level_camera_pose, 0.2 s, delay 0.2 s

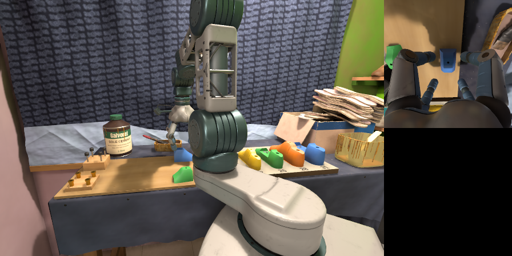R -36 243 682, 0 100 0, 60 -1 80, 81, tips 0 -50 157, 50 0 157, 0 50 158, -50 0 158. Base. Camera 324, 0 25 97, 100 -1 0
R491561421500600500560499580081t500500500i500500500m500500500r500500500 B500500500

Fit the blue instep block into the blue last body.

R491562421500600500560500580082
